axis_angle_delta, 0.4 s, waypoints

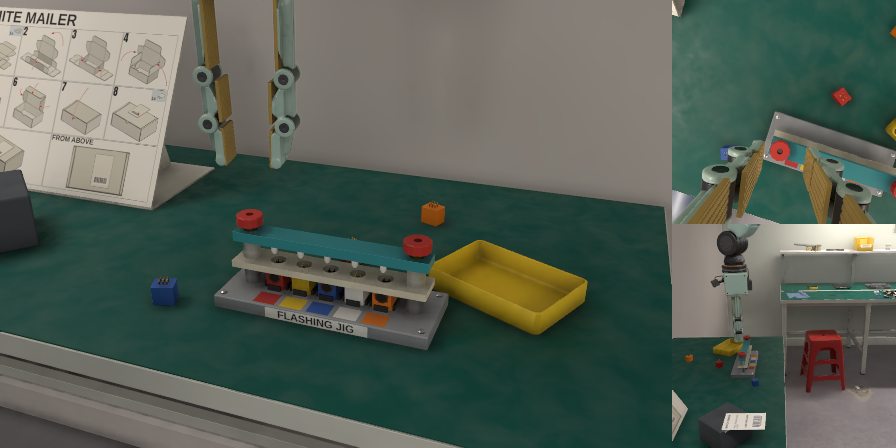R 747 -306 181, 0 0 -100, 18 -98 0, 47. Camera 108 -652 416, 84 33 -42, 36 -93 -1

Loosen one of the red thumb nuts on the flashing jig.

position: -0.6 0.5 0.2; rotation: 0.00 0.00 -1.00 21.9
